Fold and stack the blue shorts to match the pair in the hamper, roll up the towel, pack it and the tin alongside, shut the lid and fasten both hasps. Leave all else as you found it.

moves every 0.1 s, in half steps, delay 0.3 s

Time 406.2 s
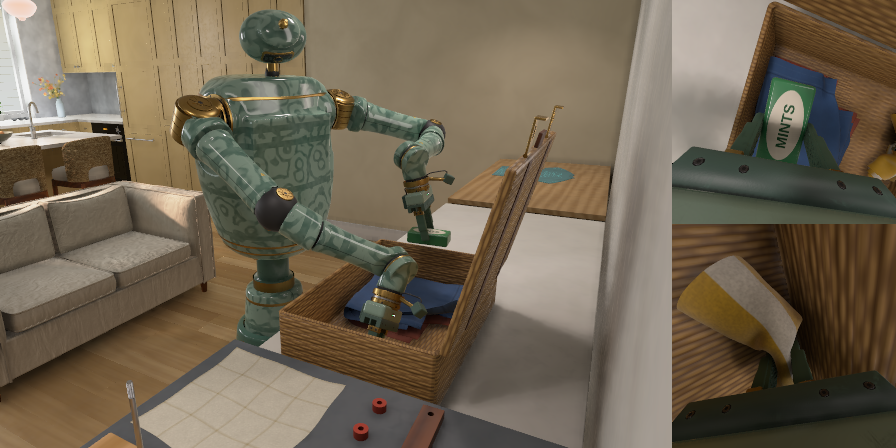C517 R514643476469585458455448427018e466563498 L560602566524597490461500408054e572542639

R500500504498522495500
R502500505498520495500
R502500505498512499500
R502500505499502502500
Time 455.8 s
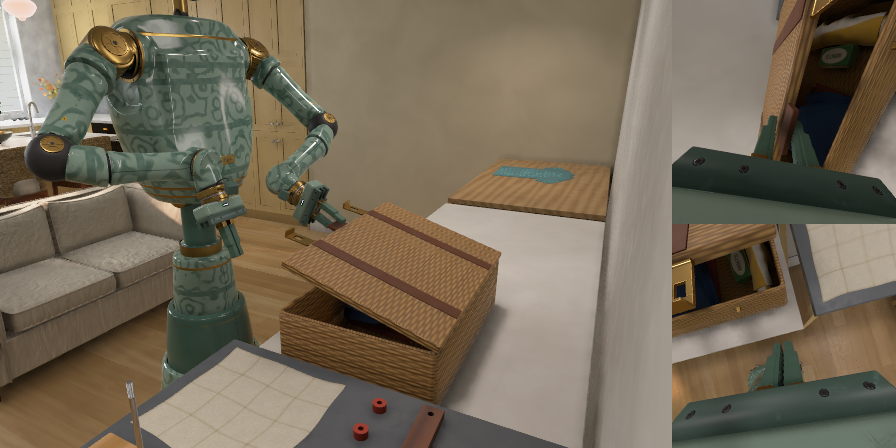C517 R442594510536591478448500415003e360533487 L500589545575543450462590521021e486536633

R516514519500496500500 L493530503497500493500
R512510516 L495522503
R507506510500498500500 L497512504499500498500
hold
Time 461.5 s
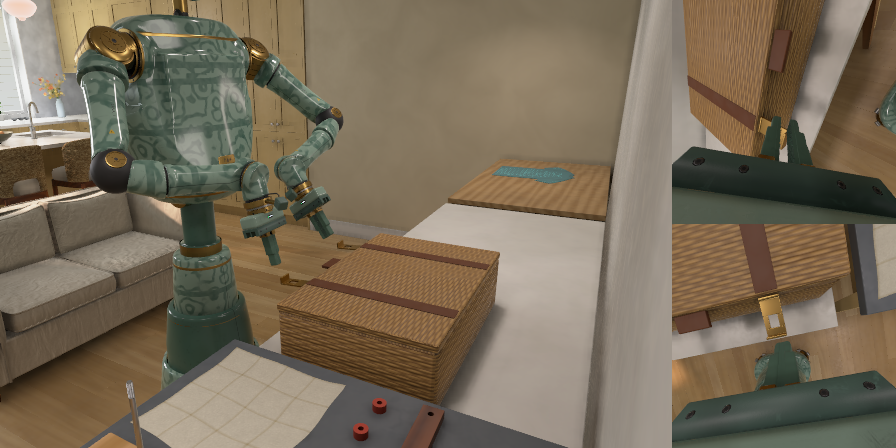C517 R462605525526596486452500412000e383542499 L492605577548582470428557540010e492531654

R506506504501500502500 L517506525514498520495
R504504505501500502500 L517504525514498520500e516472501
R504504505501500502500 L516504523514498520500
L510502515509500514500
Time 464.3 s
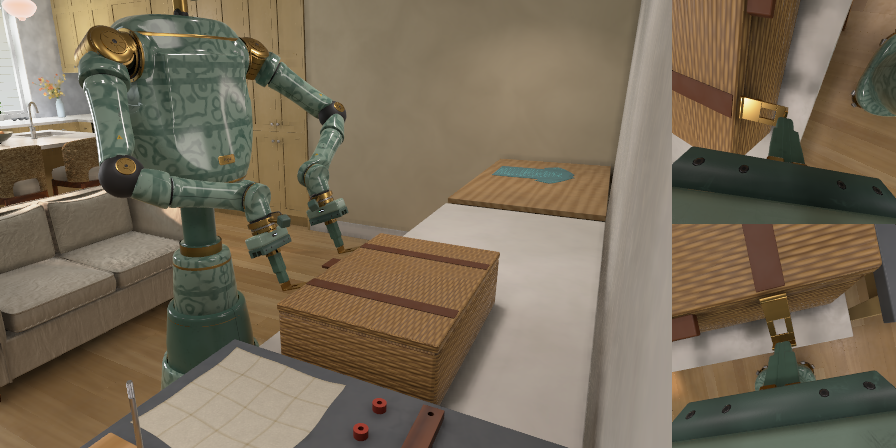C517 R466617525535592481452500412000e384546504 L499617586535592481420540544000e494528657

R500510500496500491500 L502510499493500490500
R502508499493500490500 L504510498493500490500
R502508499493500490500 L504510498495500489500
R504510498495500489500 L502508499495500489500
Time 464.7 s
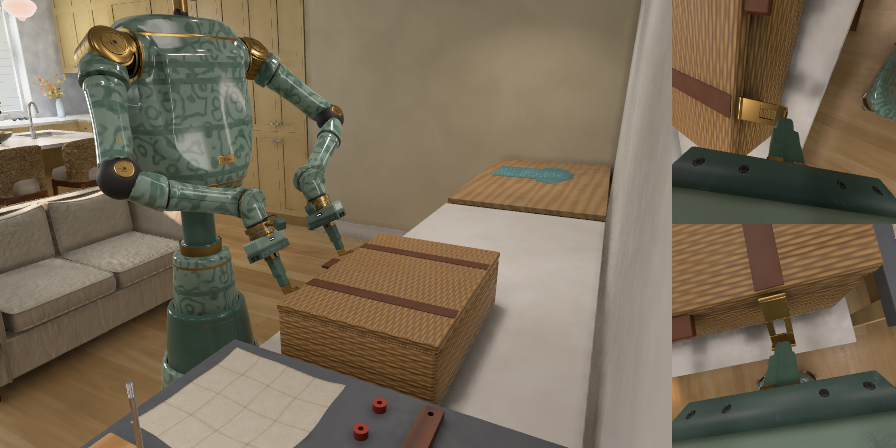C517 R466619525541588478452500412000e382547505 L499619586542588478423547543000e492531657

R504510498495500489500 L504508498495500489500
R504508498495500489500 L504510498494500492500
R504508498495500489500 L504510498494500492500
R504510498493500490500 L504508498495500489500
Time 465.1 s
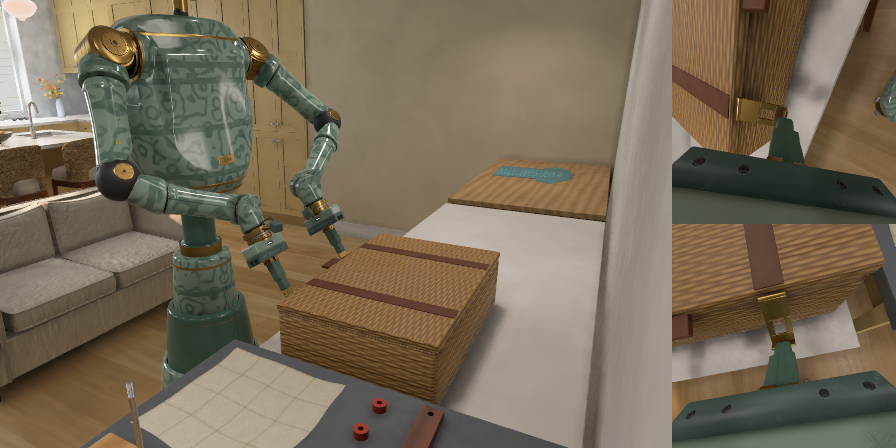C517 R467621525548584474452500412000e381548507 L500621585548584474427555540000e489534658

R504510498494500492500 L504508498495500489500
R504508498496498491500 L505508497495500489500
R505508497495500489500 L505510497495500489500
R505508496493500490500 L505508497493500490500
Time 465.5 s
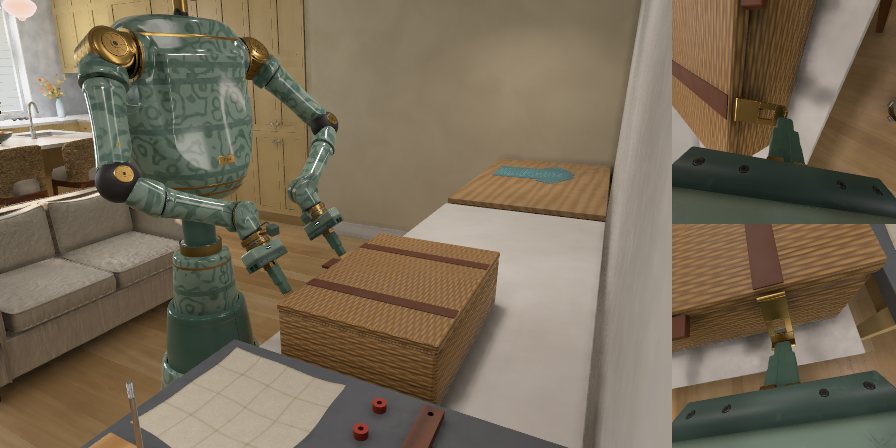C517 R468623524554579470452500413000e380550509 L501623585554579471431561538000e487537657

R505508497493500490500 L505508497493500490500
R505506497495500489500 L505508497495500489500e493508490
R505508497495500489500 L505508496495500489500
R507508497495500489500 L506506495495500489500
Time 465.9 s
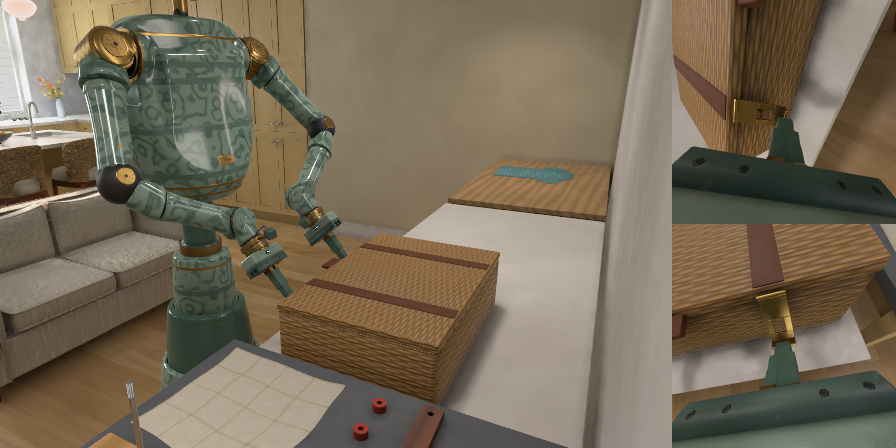C517 R469625524559574468452500412000e379551511 L502625584560574468435568535000e484539657

R507506497495500489500 L505506497495500489500
R507506497493500490500 L507506497493500490500
R507506497493500490500 L507506497493500490500
R507506497495500489500 L507506497495500489500
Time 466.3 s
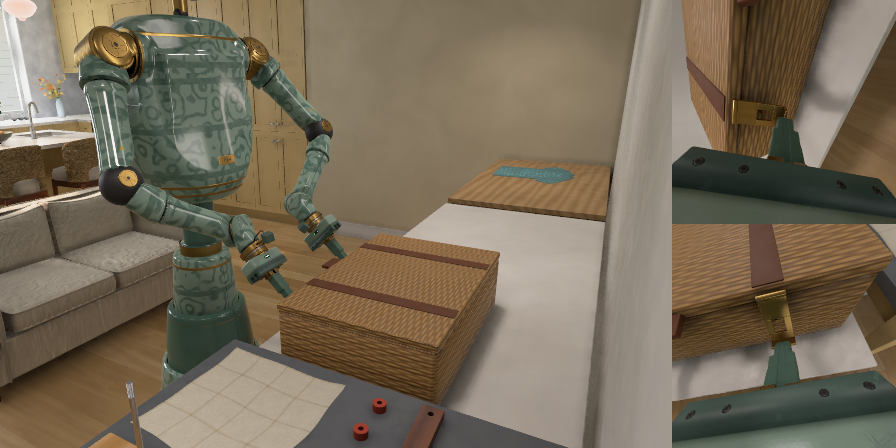C517 R470627523564568465452500412000e379552513 L504627583565567465441574532000e482542655

R506506495495500489500 L509506496495500489500
R505504496496500491500 L505504497497500493500
L502502499498500496500
hold
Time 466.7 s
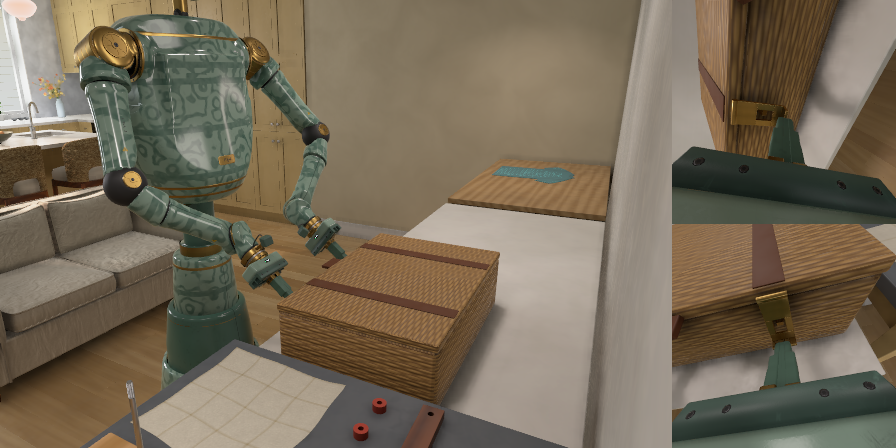C517 R472628522569561462452500412000e380553516 L505628583570561462447580529000e480544654

hold
R502500499
R504502498496498497500
R506502499496498495500
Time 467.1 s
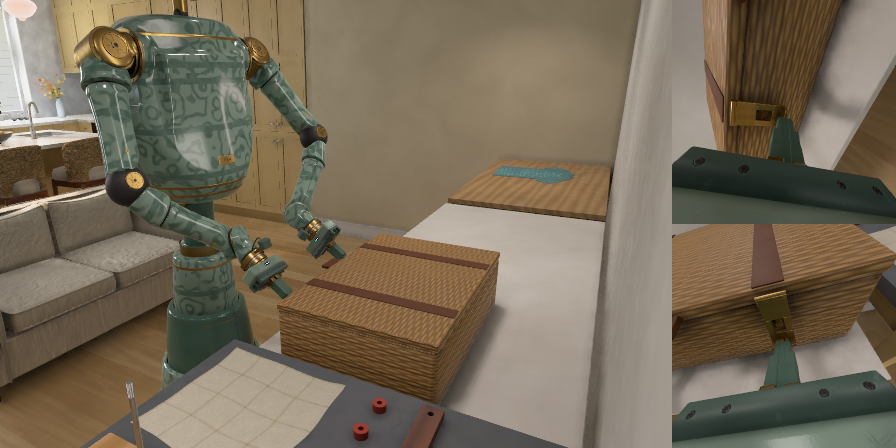C517 R473629522572558461452501412000e380554517 L506629582572557461450582527000e478545653

R505502497495498494500
R505502497497500493500
R505502497497500495500
R505502497497500495500
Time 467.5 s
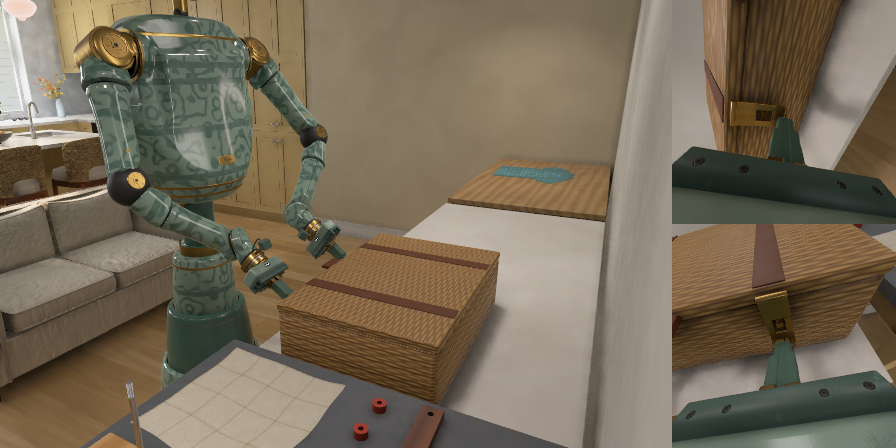C517 R473629521573556460453500412000e381554518 L506629582572557461450582527000e478545653

R505502497497500493500
R504502498497500493500
R504502498496500495500
R505500497496500495500
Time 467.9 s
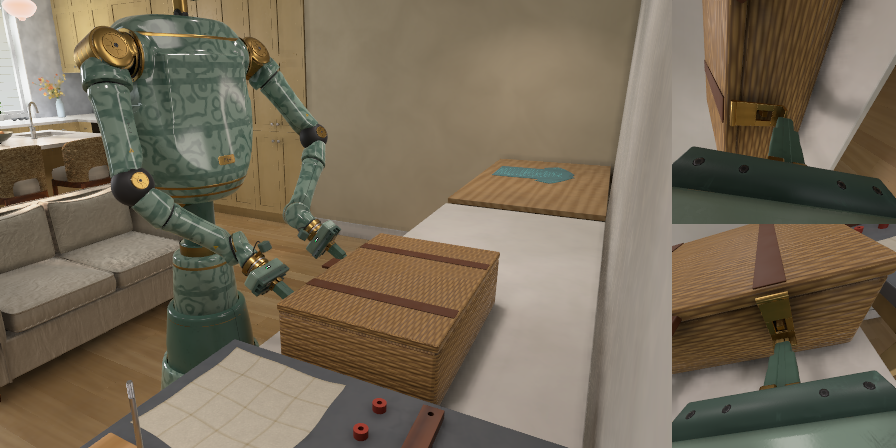C517 R475630521575551459453500412000e382555520 L506629582572557461450582527000e478545653

R505500497497500493500
R505500496497500493500
R505502497497500493500
R505500497497500495500
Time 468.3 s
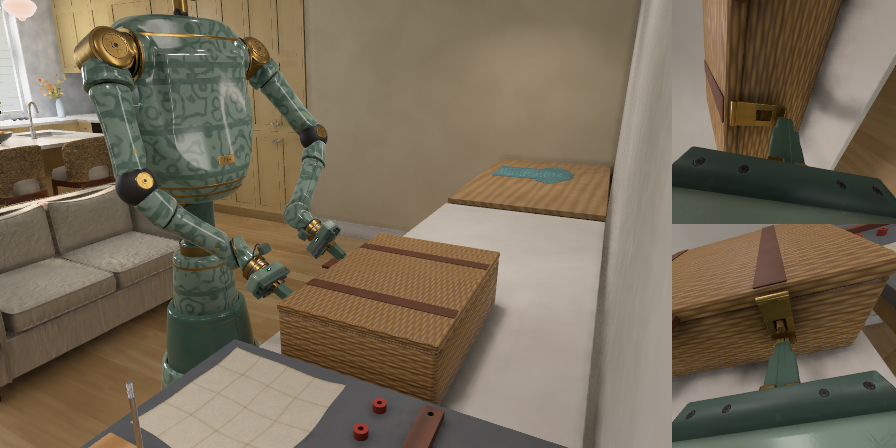C517 R476630520578547458453499412000e384555522 L506629582572557461450582527000e478545653

R505500497497500495500
R508502494497500495500
R510502493497500493500
R502500499500500500500
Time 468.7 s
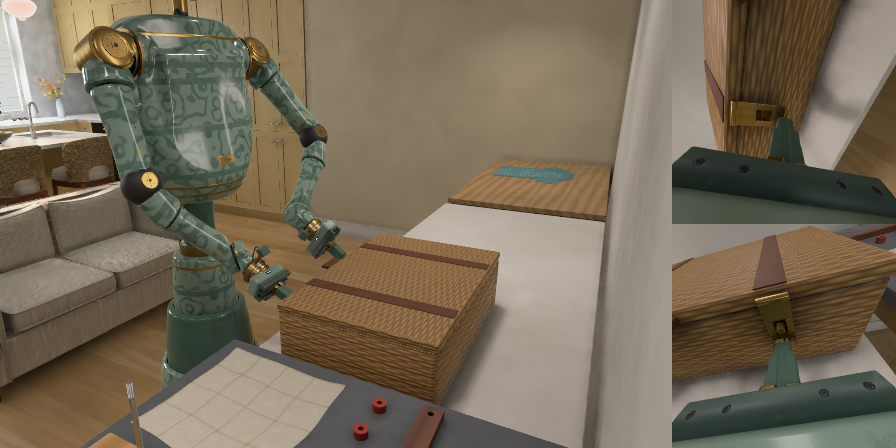C517 R477630520580542457453500412000e385555525 L506629582572557461450582527000e478545653

hold
hold
hold
hold
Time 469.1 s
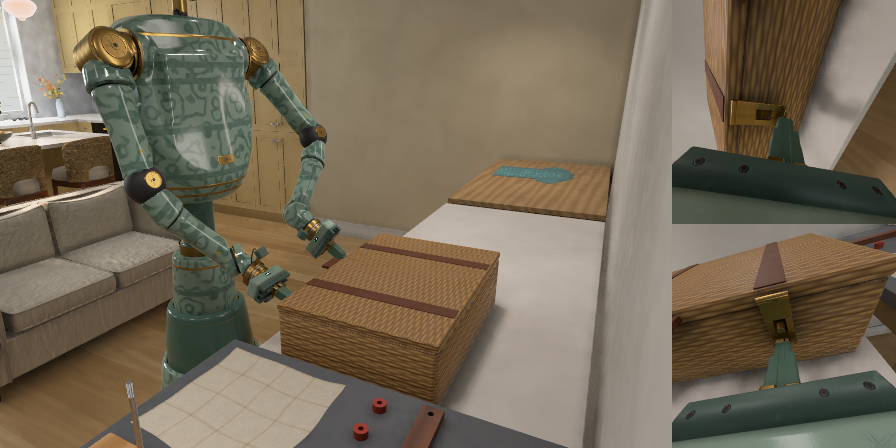C517 R477630520581539456453500412000e386556526 L506629582572557461450582527000e478545653

hold
R501498497
L502500499499500498500
L504502498498502496500
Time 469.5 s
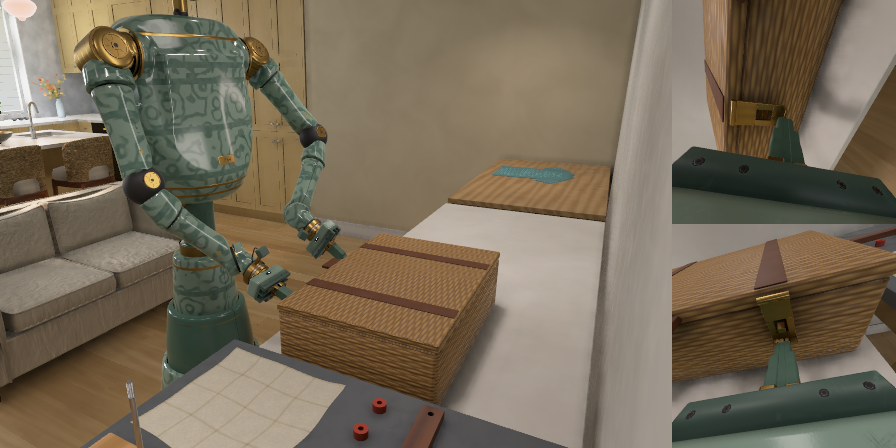C517 R477630520581540457453500412000e386556526 L506629582572557461450582527000e478545653

L505504496497502495500
L505504496495500494500
L505502497495500494500
L505502497497500495500
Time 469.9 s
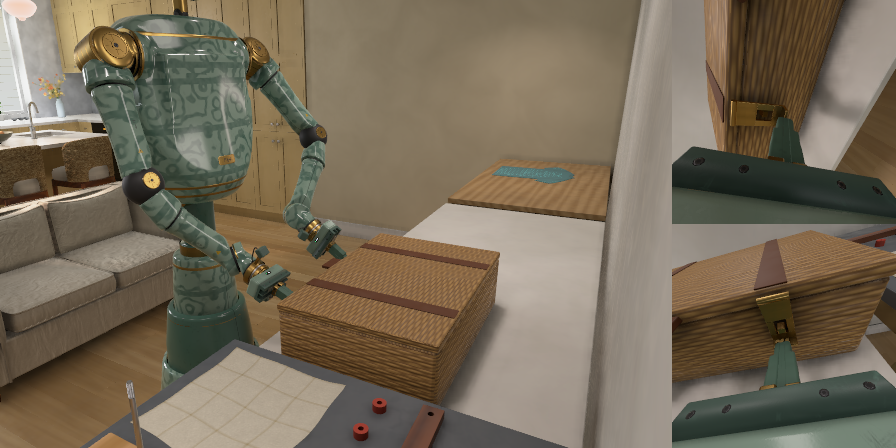C517 R477630520581540457453500412000e386556526 L507629582573556460451583527000e478545652

L505502497497500495500
L505502496497500493500
L505502497497500493500
L505502497497500495500
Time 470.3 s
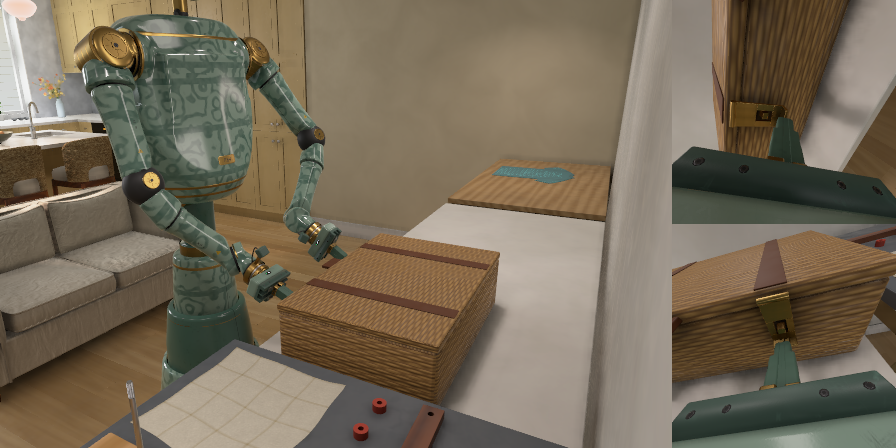C517 R477630520581540457453500412000e386556526 L508630581575552459455586525000e476547651

L505502497497500495500
L505502497497500493500
L505500497497500493500
L505500497497500495500
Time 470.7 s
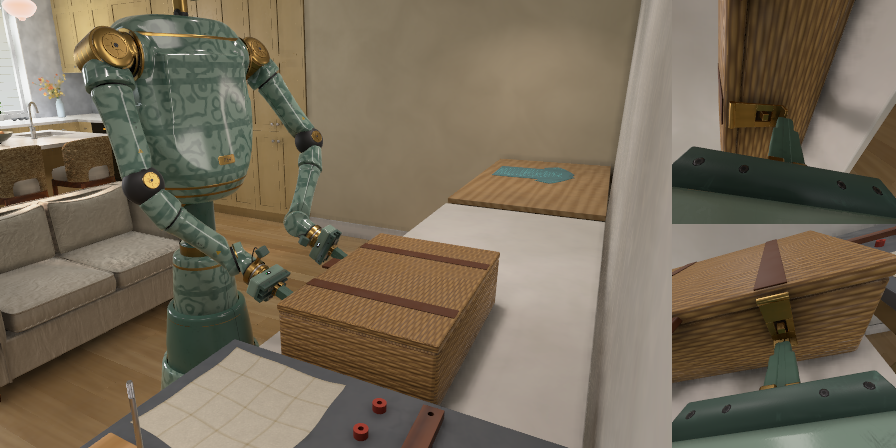C517 R477630520581540457453500412000e386556526 L509630581577547458459588523000e474548649

L505502496496500495500
L505502496495500494500
L507502497497500493500
L509502496497500495500
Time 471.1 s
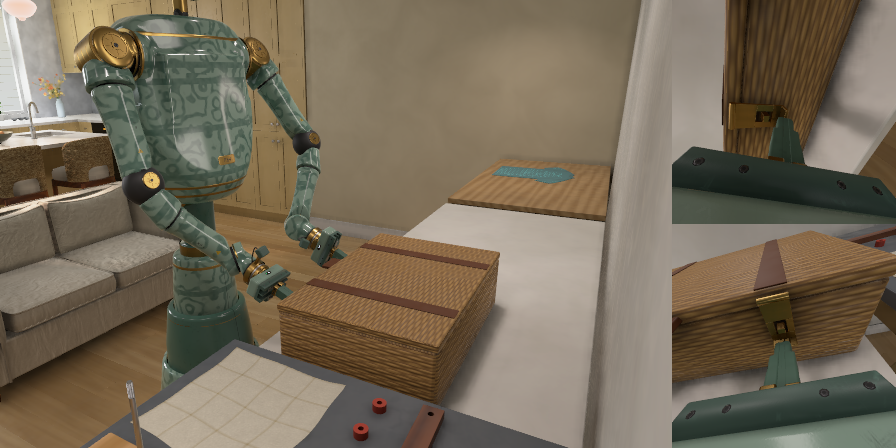C517 R477630520581540457453500412000e386556526 L510630580579543457463590521000e473549647

L511500495
L502500499501500502500
L503500501
hold
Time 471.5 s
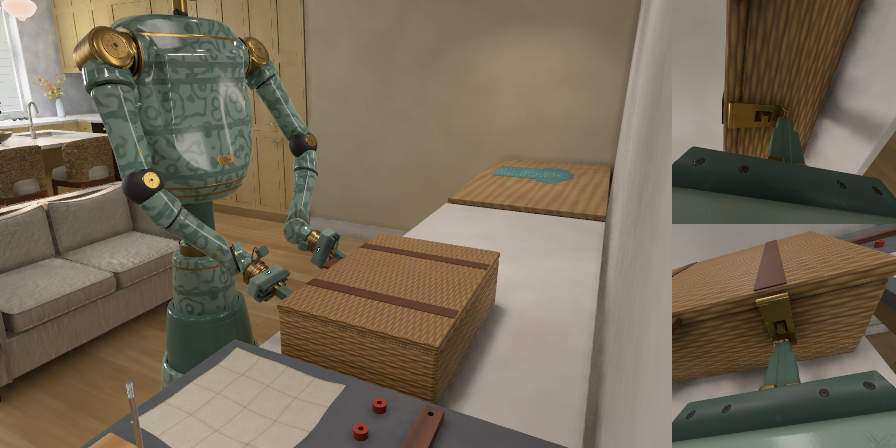C517 R477630519581540456453500412000e386555526 L510631580581538455467593518000e470551646

hold
hold
hold
R491496504501500502510 L495494503504498505510
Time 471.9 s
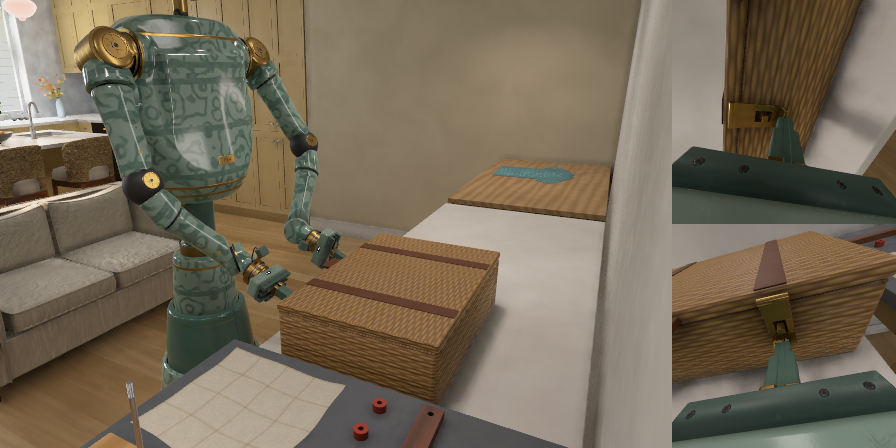C517 R477630519581540456453500412000e386556526 L510631580581538455466592518000e471551646

R482492509503500505500 L485490510505498506509
R473488513503500507500 L477486516504498509500
R468486513506502508507 L473484517504500509507
R467484514506502508500 L474480519506500508500
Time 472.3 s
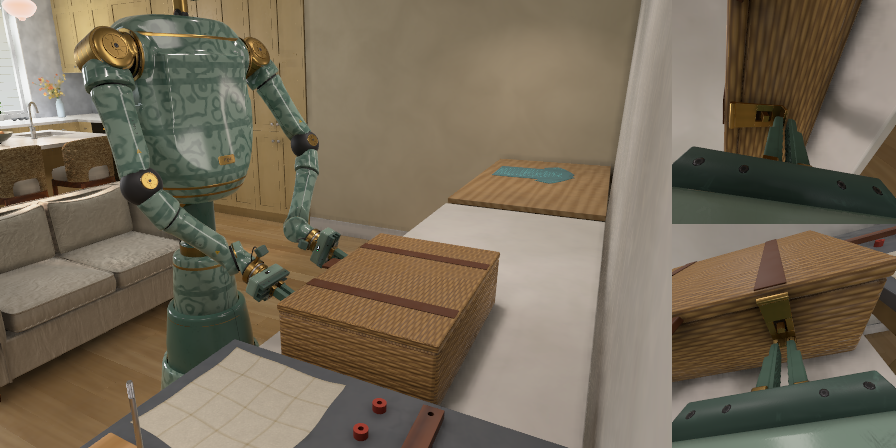C517 R476630520580541457453500412010e385556525 L509630580580541456464591520009e471550647

R468480513505500511510 L475480521507500510510
R468478511505500511500 L476478525506500513500
R466476508506500513510 L477476526504502513511
R463476502508500512500 L480472527504504513500
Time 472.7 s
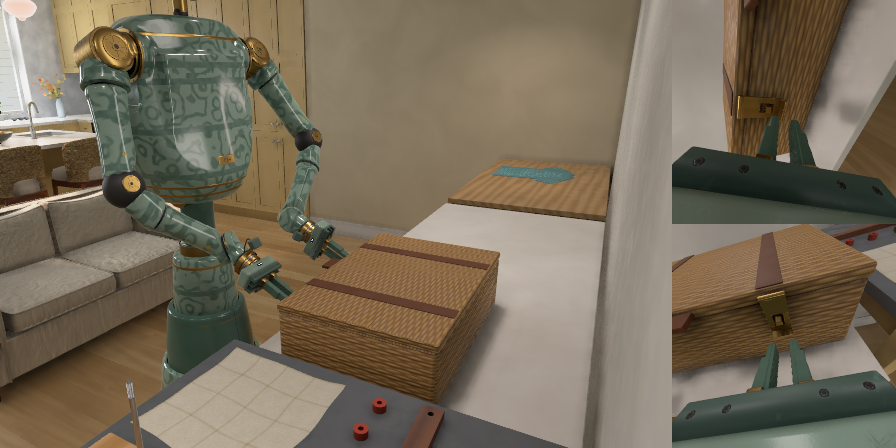C517 R469627523577547458452500412027e377556520 L504626584577548458458588523025e474548654

R463472498508500512511 L480470527504504513511e524472537
R464470495506500513500 L483470528504502513500e524470535
R464470491506500513509 L485470529504502513509e522470536
R465470488507500510500 L489470532506502513500
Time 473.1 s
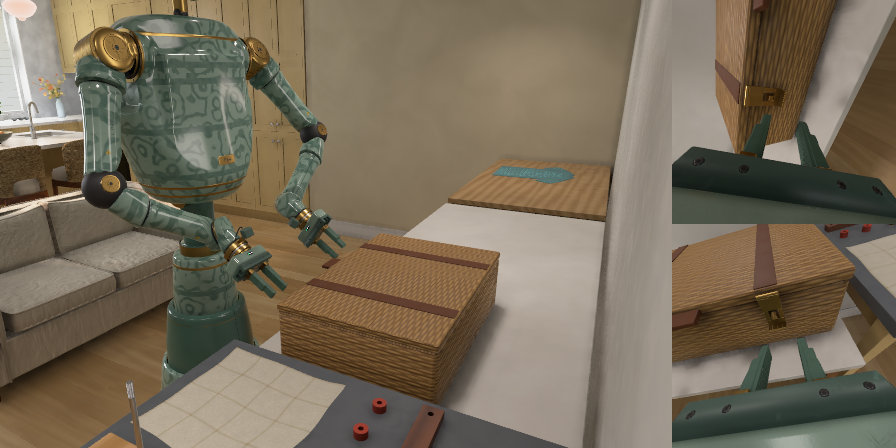C517 R462621524573556460452500412048e369554514 L499621590571557459450582527047e478544663

R467470487507500510507 L492470530505502511508
R470472483505500511500 L493472528503502512500
R473474482505500511506 L495474527503502510505
R478476482504502509500 L500474522503502507500
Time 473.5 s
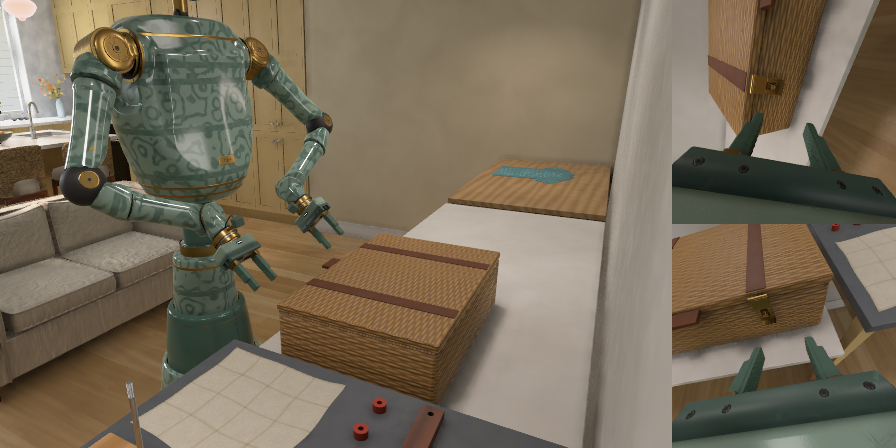C517 R454615522568564464452500412064e362551507 L496615596565565460443576531064e482537671

R484478485503500505500 L501478520503502507500
R491488491502500504500 L501488511
R496496497 L500496504
hold
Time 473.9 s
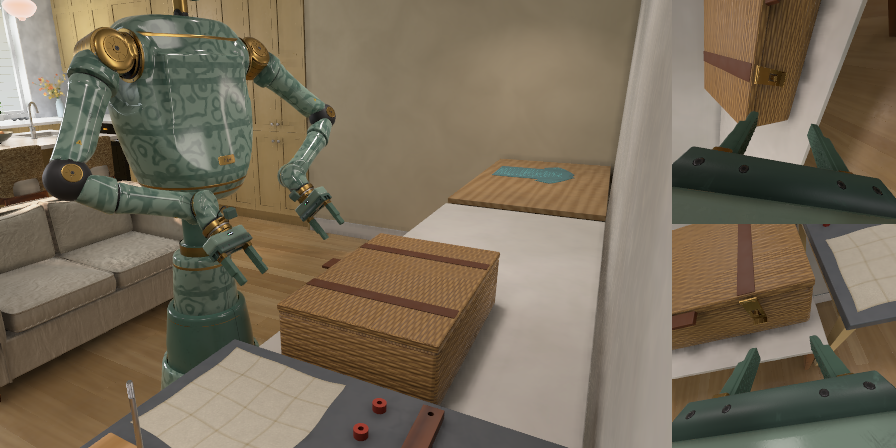C517 R449610518563570466452500412070e357546501 L495609601559570461438571534069e485531678

hold
hold
hold
hold
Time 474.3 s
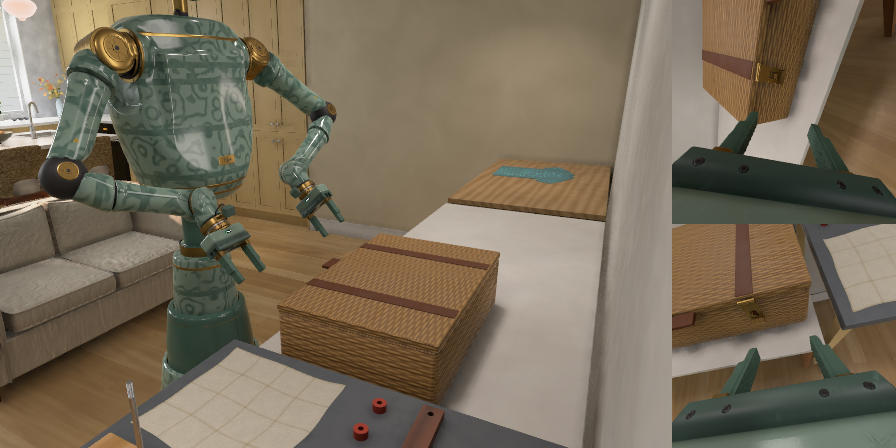C517 R448609517562571466452500412070e356545499 L495608603558571461437570534069e486529680

hold
hold
hold
hold
